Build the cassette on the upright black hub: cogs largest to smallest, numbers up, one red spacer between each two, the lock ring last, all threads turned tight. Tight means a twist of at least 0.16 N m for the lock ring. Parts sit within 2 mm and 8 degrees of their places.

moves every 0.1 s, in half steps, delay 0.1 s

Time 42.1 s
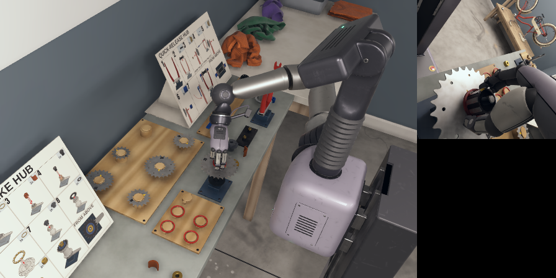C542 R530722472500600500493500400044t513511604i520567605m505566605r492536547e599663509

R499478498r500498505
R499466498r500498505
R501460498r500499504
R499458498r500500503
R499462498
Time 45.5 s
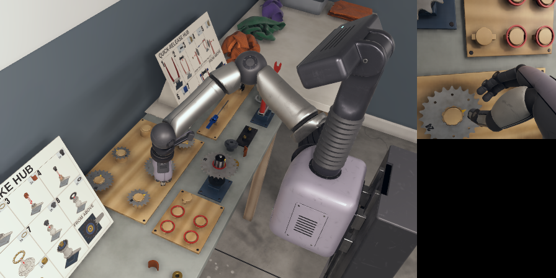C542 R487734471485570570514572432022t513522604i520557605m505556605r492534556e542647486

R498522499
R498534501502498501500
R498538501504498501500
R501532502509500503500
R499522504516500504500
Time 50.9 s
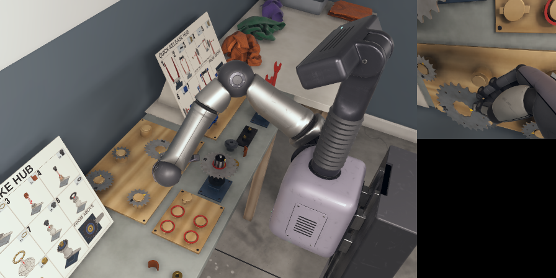C542 R487722474480509598502600492000t513534604i520543605m505542605r492535547e532638462

R501390498e546440513
R501390498e548444513
R500406500
R502428499
R499456498
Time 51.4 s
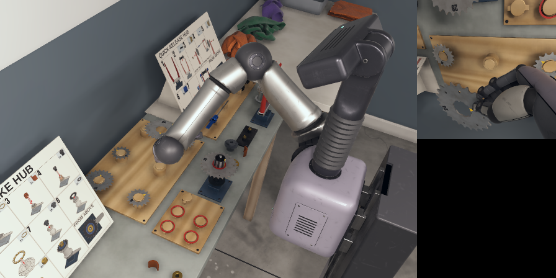C542 R487701474480509598502600491000t513534604i520543605m505542605r492535547e541627464

hold
hold
hold
hold
Rm499487493r500501500
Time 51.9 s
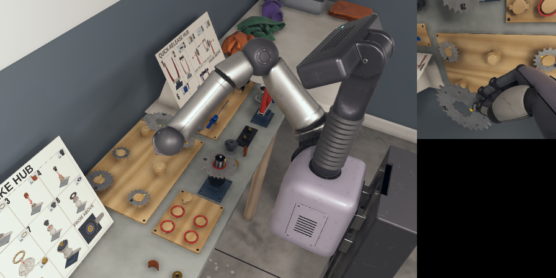C542 R486697474480509598502600492000t513534604i520543605m505542605r492535547e542626464

B498494500
B494485500
R504498501 B489473501
B486462501
B483453501
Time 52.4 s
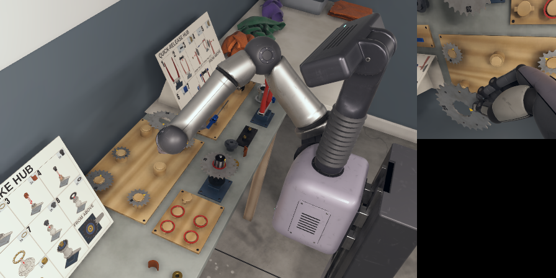C542 R492697478480508598502600492000t513534604i520543605m505542605r492536547e550626471

B480446501
B477441502
B476437502
B476435501
B477436501
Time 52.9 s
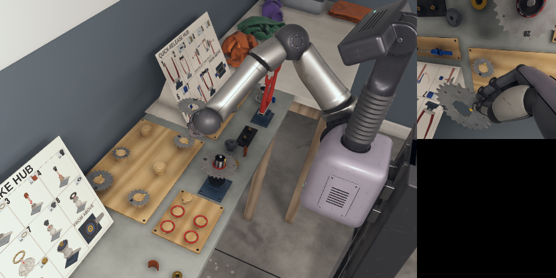C542 R515697500479508597502600492000t513534604i520543605m505542605r492536547e573626493

B478440501
B479445501
B481452501
B485460501
B489470501
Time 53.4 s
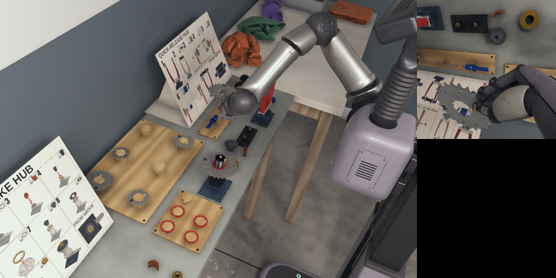C542 R538697522479509597502600492000t513534604i520543605m505542605r492536547e594626513

B493481501
B497492500
hold
hold
hold
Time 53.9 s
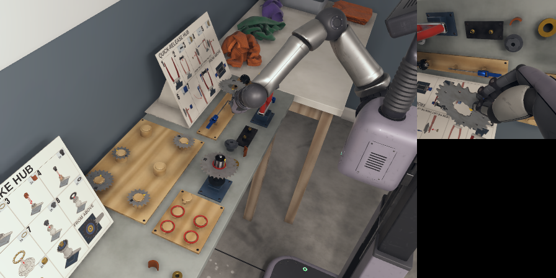C542 R542697526479508597502600492000t513534604i520543605m505542605r492536547e598626517

hold
hold
hold
hold
R501502481500492500500
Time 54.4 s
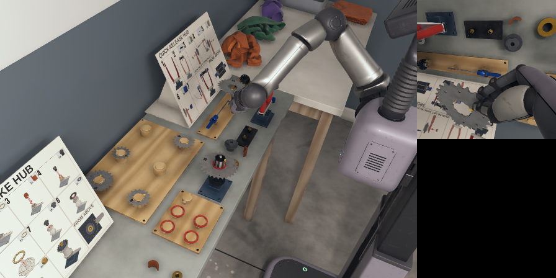C542 R542697526479508597502600492000t513534604i520543605m505542605r492536547e598626517

R502508464502484499500
R504512443502472499500
R503516428502462499500
R502518424501456498500e497494476
R502518424503454497500e496496478
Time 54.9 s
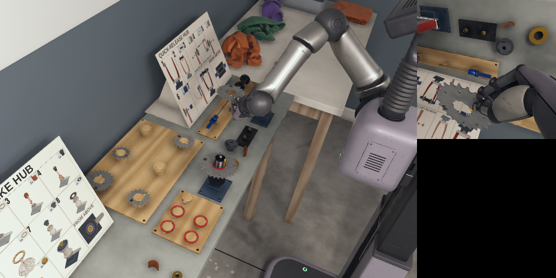C542 R542700517463508592504600493000t513534604i520543605m505542605r492536547e597624512

R503518428503454497500e496498480
R502516430502454499500e496496480
R503516432502454499500e499496482
R503516434502452499500e499496484
R504516436504452499500e497498484
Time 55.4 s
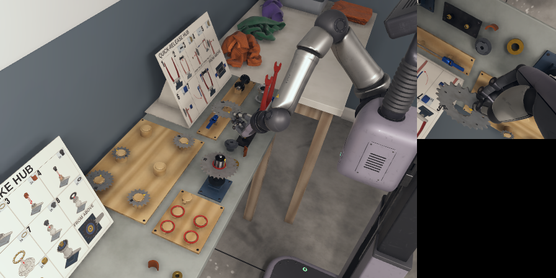C542 R541704501434507574507600497000t513534604i520543605m505542605r492536547e596624508

R502516437504452499500
R502516437504454499500
R499516435502454499500
R501516433502454499500
R500518431502454501500
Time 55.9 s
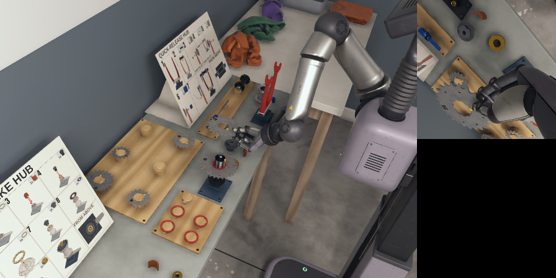C542 R540707487412506547508600502000t513534604i520543605m505542605r492536547e595624504

R500522431502454501500e485512486
R498526432502454501500e481518485
R498532444502462499500e479522487
R500536458502470499500e477524486
R501534477e478524490
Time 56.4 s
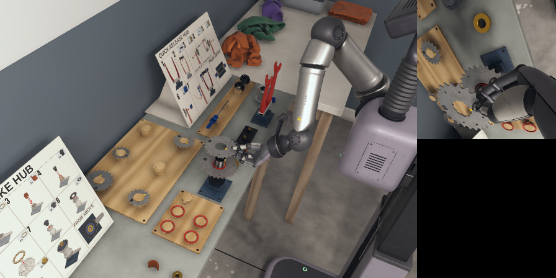C542 R540713472402506517507600506000t513534604i520542605m505542605r492536547e592627501

R500530487
hold
R499508498
hold
hold
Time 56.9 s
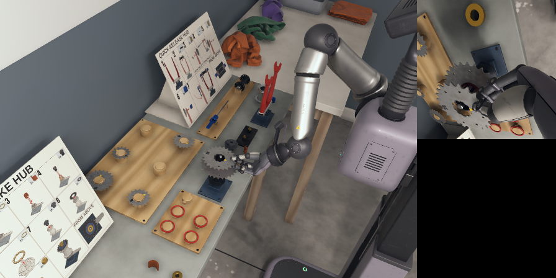C542 R540718469401506512506600506000t513534604i520542605m505542605r492536547e589630499

R502500499500498500500
hold
R502500501
R503500503499498502500
R504500507
R505500509499498502500
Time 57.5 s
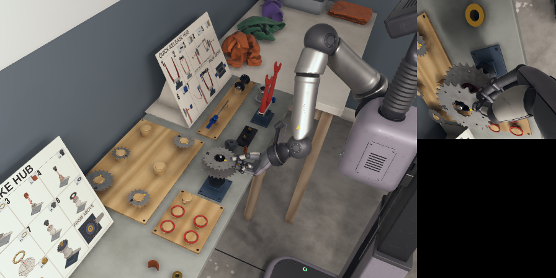C542 R540718470401505511506600506000t513534604i520542605m505542605r492536547e589630500

R504500507499498502500
hold
hold
R500500500
hold
hold
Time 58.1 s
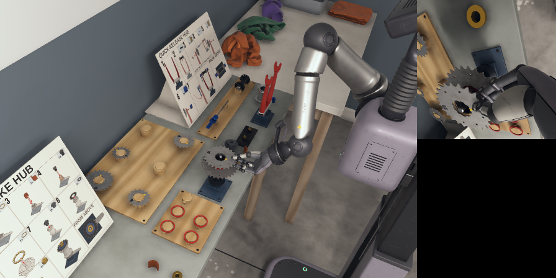C542 R540718471401504510505600505000t513534604i520542605m505542605r492536547e589630501

hold
hold
R500498500
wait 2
R500500500
hold
R499502498
R499504498
Rt504532482i495483491m499488493
R500504500499500498500
R500502500498500494500
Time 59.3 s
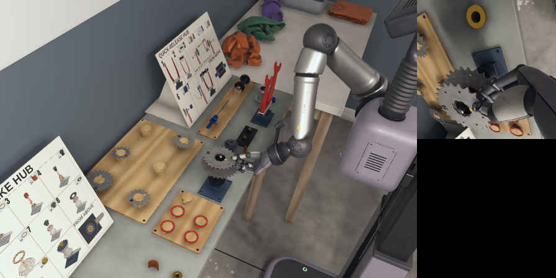C542 R540719471401504510505600505000t513534604i520542605m505542605r492536547e589631501

R500502500499500490500
hold
hold
R499500498499500498500
hold
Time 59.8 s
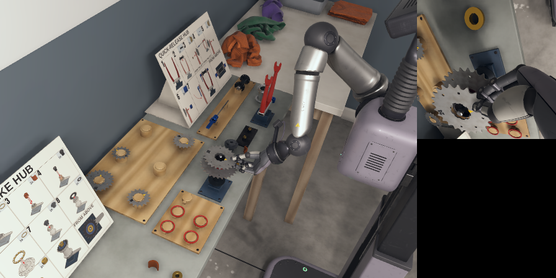C542 R540719471401509510509599505000t513534604i520542605m505542605r492536547e589630502

hold
hold
hold
R502496499
R502492499
R500488500
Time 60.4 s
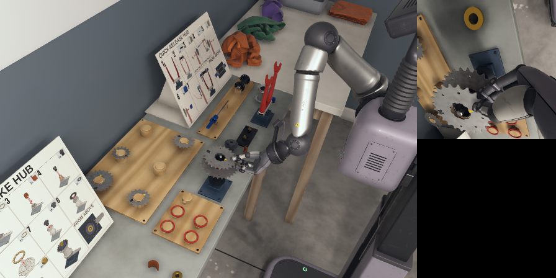C542 R540719471401509510509599504000t513534604i520542605m505542605r492536547e590630502

R499488498
R499490498
hold
hold
R500498500
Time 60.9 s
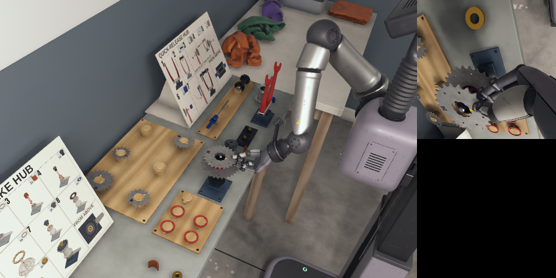C542 R540717471401509510510599504000t513534604i520542605m505542605r492536547e591628502

hold
R500500500
R500504500497500505500
R502508499496500507500
R502510499
hold
R500504500
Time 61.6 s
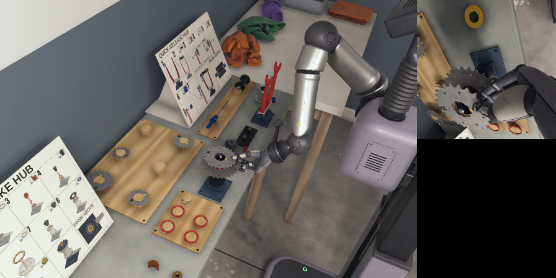C542 R540719471401506510507600503000t513534604i520542605m505542605r492536547e589630503

R500504500499500498500
R500504500498500494500
R499502498499500490500
hold
hold
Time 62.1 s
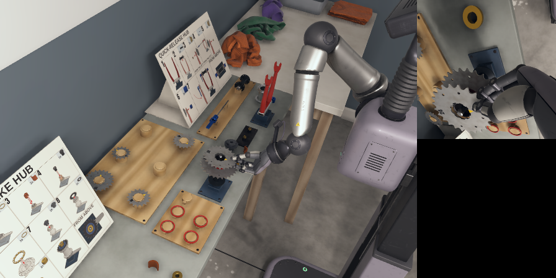C542 R540719471401510510510599502000t513534604i520542605m505542605r492536547e590630503

R499500498499500498500
hold
hold
R500500500
R500498500
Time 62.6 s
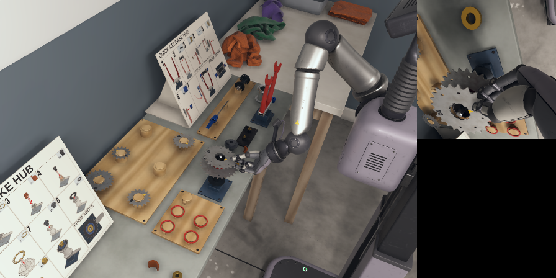C542 R540719471401511510511599502000t513534604i520542605m505542605r492536547e590629503

R500496500
R499492498
R499488498
R499488498
R502492499
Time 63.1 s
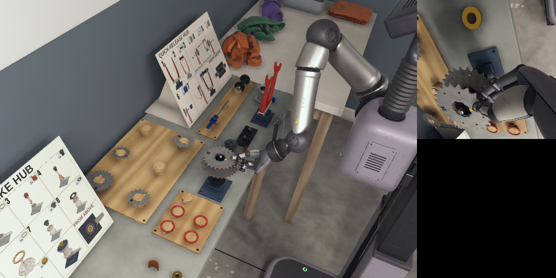C542 R540718471401511510511599502000t513534604i520542605m505542605r492536547e591628504

R502496499
hold
hold
R500502500501498504500
R499506498500498508500
R501508498
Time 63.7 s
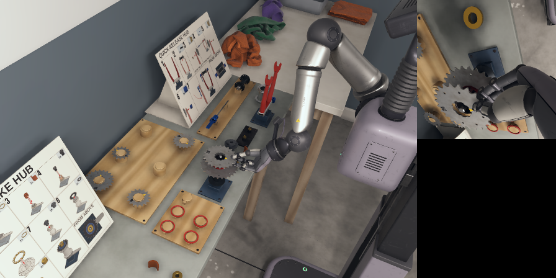C542 R540718471401509509510600502000t513534604i520542605m505542605r492536547e591629503

R501508498
hold
R500504500
R500502500498500494500
R500502500499500490500
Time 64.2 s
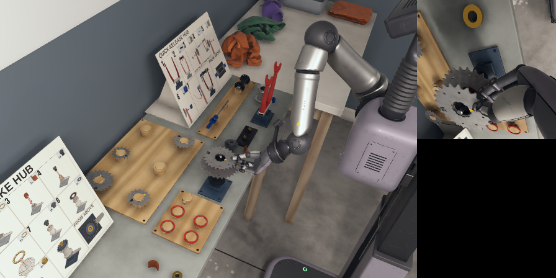C542 R540719471401508509508600502000t513534604i520542605m505542605r492536547e590630503

hold
hold
hold
hold
R499496498
R499492498
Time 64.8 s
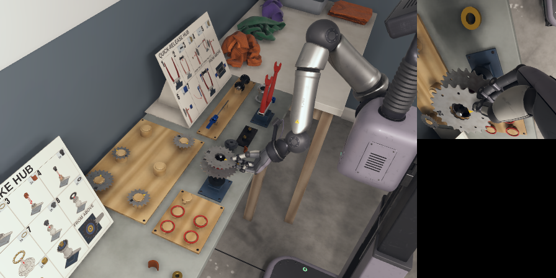C542 R540719471401512509512599501000t513534604i520542605m505542605r492536547e591629504

R499488498
R500488500
R502490499
hold
hold
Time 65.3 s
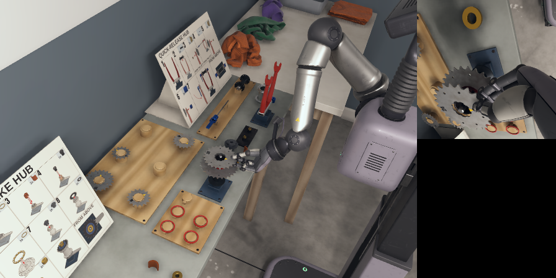C542 R540717471401512509513599501000t513534604i520542605m505542605r492536547e592627504

hold
R500500500
R500502500
R500504500
hold
R501502498
hold
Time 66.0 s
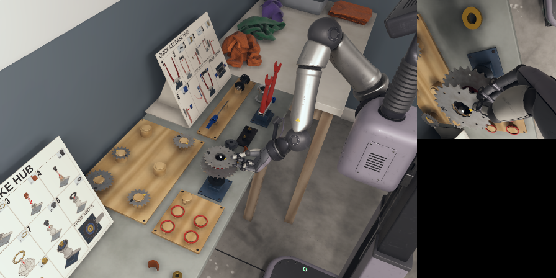C542 R540718471401512509512599501000t513534604i520542605m505542605r492536547e592628504

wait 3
R502500499
R502502499
hold
R500504500
R500504500
